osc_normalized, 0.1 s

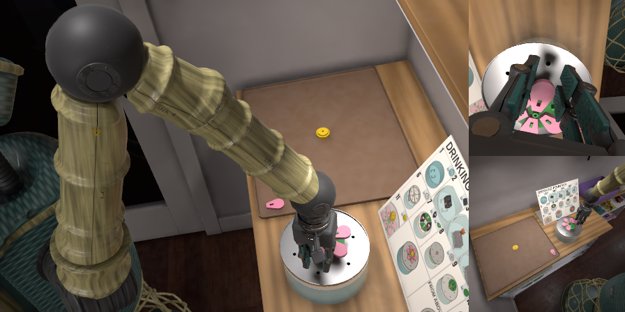R 465 -411 164, 1 0 -100, -54 84 0, 31. Base. Camera 90 -832 1142, 33 59 -74, 76 -63 -16

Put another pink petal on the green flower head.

[-0.003, 0.004, -0.012, -0.003, 0.012, 0.001, 1.00, 0.000, 0.000, 0.000]
